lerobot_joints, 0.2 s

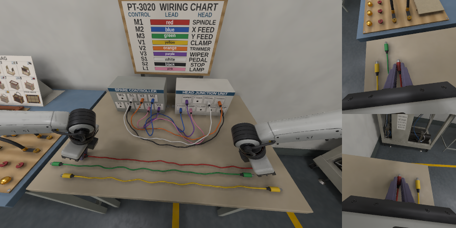R joints 103 42 -131 122 -105 97 -8, 348 -359 18, -2 -64 -77, -100 3 0, 14. L joints 103 61 -125 123 -112 94 -26, 362 400 19, 1 50 -86, 100 -2 0, 14. Torso joints 353. Base. Head 3 44. Camera 152 4 486, 72 4 -69, 5 -100 0
{"right_j1.pos": 103.3, "right_j2.pos": 42.0, "right_j3.pos": -131.2, "right_j4.pos": 122.4, "right_j5.pos": -105.2, "right_j6.pos": 97.2, "right_j7.pos": -7.7, "right_grip.pos": 11, "left_j1.pos": 102.8, "left_j2.pos": 60.8, "left_j3.pos": -124.9, "left_j4.pos": 123.2, "left_j5.pos": -112.2, "left_j6.pos": 93.6, "left_j7.pos": -26.2, "left_grip.pos": 11, "t1.pos": 353.4, "forward.pos": 0.0, "left.pos": 0.0, "turn_left.pos": 0.0, "pan.pos": 3.1, "tilt.pos": 44.0}

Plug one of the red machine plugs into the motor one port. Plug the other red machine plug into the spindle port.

{"right_j1.pos": 104.5, "right_j2.pos": 42.1, "right_j3.pos": -130.6, "right_j4.pos": 123.2, "right_j5.pos": -104.6, "right_j6.pos": 98.0, "right_j7.pos": -8.6, "right_grip.pos": 0, "left_j1.pos": 103.9, "left_j2.pos": 61.5, "left_j3.pos": -124.7, "left_j4.pos": 123.9, "left_j5.pos": -112.1, "left_j6.pos": 94.2, "left_j7.pos": -27.7, "left_grip.pos": 0, "t1.pos": 353.4, "forward.pos": 0.1, "left.pos": 0.0, "turn_left.pos": 0.0, "pan.pos": 3.1, "tilt.pos": 44.0}
